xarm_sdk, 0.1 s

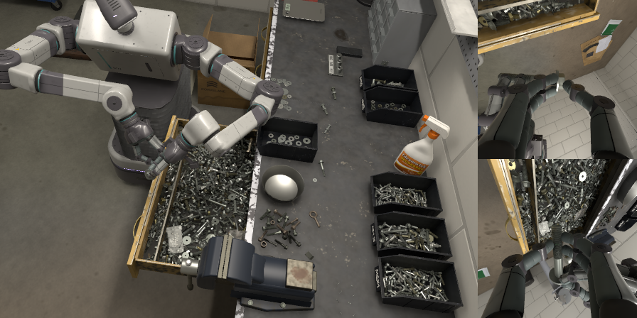R 637 217 238, 37 55 -75, -17 83 53, 9, tips 0 -14 145, 12 13 146, -12 13 146. L 698 228 277, 26 -61 -75, 91 -9 39, 7, tips 0 17 146, 12 -6 146, -12 -7 146. Camera 1351 499 1297, -59 -1 -81, -12 99 8
right.set_servo_cartesian([637.3, 217.1, 238.4, 144.8, 23.9, 175.6])
right.set_gripper_position(63)
right.move_thumb(0.0, -13.5, 144.8)
right.move_index(11.5, 13.0, 146.1)
right.move_middle(-11.5, 12.9, 146.1)
left.set_servo_cartesian([697.7, 228.3, 276.6, 152.4, 32.0, 68.7])
left.set_gripper_position(45)
left.move_thumb(0.0, 17.1, 145.7)
left.move_index(11.5, -6.4, 145.7)
left.move_middle(-11.5, -6.9, 146.3)

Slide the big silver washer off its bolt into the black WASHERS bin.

right.set_servo_cartesian([637.3, 217.1, 238.5, 144.8, 23.9, 175.6])
right.set_gripper_position(0)
right.move_thumb(0.0, 13.7, 129.4)
right.move_index(11.5, -8.4, 135.4)
right.move_middle(-11.5, -8.5, 135.4)
left.set_servo_cartesian([697.6, 228.4, 277.0, 152.4, 32.1, 68.7])
left.set_gripper_position(0)
left.move_thumb(0.0, 15.2, 144.7)
left.move_index(11.5, -4.9, 144.7)
left.move_middle(-11.5, -5.5, 145.3)
